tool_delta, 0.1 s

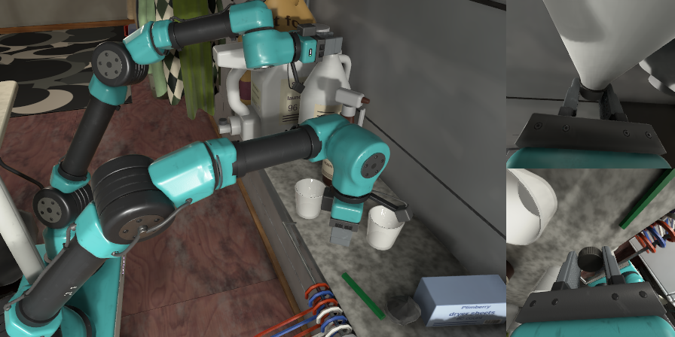R 183 543 532, -1 100 0, -30 0 -95, 37. L 197 284 923, 93 0 36, -36 0 93, 32. Camera 609, 0 59 81, 100 -1 0

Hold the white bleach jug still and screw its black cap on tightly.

R500500500500500500497 L499500478503500500496
